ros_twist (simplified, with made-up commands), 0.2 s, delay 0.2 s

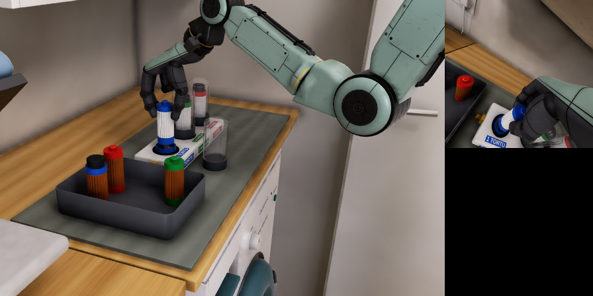R 668 59 143, 0 0 -100, 97 23 0, 28, tips 19 31 149, 30 78 150, 8 78 150, -13 52 67. Camera -35 692 474, 59 -70 -41, -75 -66 4

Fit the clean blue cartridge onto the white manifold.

twist: {linear: {x: 0.001, y: 0.000, z: -0.026}, angular: {x: 0.00, y: 0.00, z: 0.00}}
gripper: {position: 0.013}
thumb: {thumb_x: 0.000, thumb_y: 0.000, thumb_z: 0.000}
index: {index_x: 0.000, index_y: 0.000, index_z: 0.000}
middle: {middle_x: 0.000, middle_y: 0.000, middle_z: 0.000}
ring: {ring_x: 0.000, ring_y: 0.000, ring_z: 0.000}
